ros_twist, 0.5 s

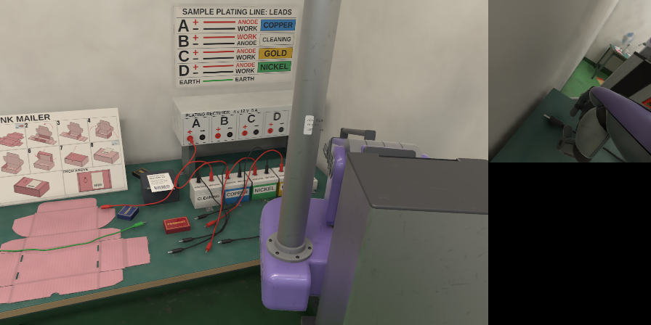R 491 -127 30, 10 -15 -98, -93 -36 -4, 5, tips 17 31 104, 18 65 105, 6 36 86, -9 32 78, -19 32 70. Base. Camera -673 276 819, 88 -1 -47, 2 -100 5

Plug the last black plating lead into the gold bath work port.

twist: {linear: {x: 0.003, y: -0.020, z: -0.031}, angular: {x: 0.00, y: 0.00, z: 0.01}}
gripper: {position: 0.005}
thumb: {thumb_x: 0.000, thumb_y: 0.000, thumb_z: 0.000}
index: {index_x: 0.000, index_y: 0.000, index_z: 0.000}
middle: {middle_x: 0.000, middle_y: 0.000, middle_z: 0.000}
ring: {ring_x: 0.000, ring_y: 0.000, ring_z: 0.000}
little: {little_x: 0.000, little_y: 0.000, little_z: 0.000}
cmd_vel: {linear: {x: 0.000, y: 0.000}, angular: {z: 0.000}}
